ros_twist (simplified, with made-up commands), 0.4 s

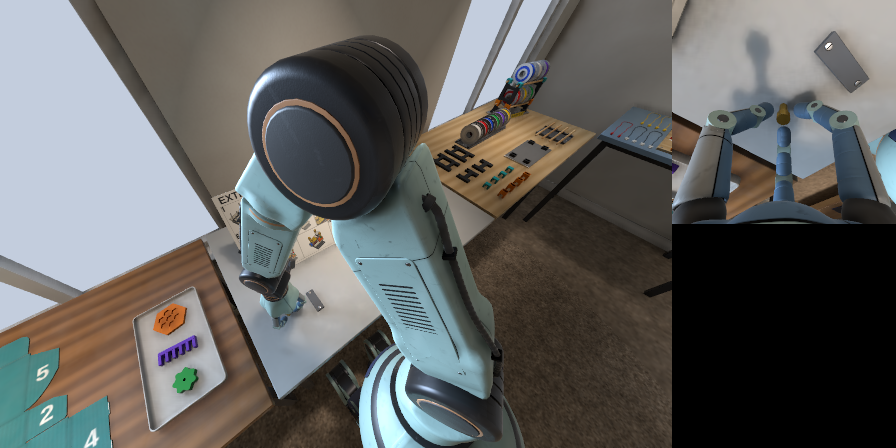R 287 155 814, 0 0 -100, -98 -21 0, 28, tips 0 -22 147, 19 11 146, -19 11 147. Base. Head -36 51. Camera 37 165 1463, 51 -37 -78, -59 -81 0

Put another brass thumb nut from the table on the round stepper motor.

twist: {linear: {x: 0.001, y: 0.000, z: -0.002}, angular: {x: 0.00, y: 0.00, z: 0.00}}
gripper: {position: 0.017}
thumb: {thumb_x: 0.000, thumb_y: 0.015, thumb_z: 0.000}
index: {index_x: -0.011, index_y: -0.006, index_z: -0.001}
middle: {middle_x: 0.013, middle_y: -0.008, middle_z: 0.000}
cmd_vel: {linear: {x: 0.000, y: 0.000}, angular: {z: 0.000}}
head: {pan: 0.00, tilt: 0.00}
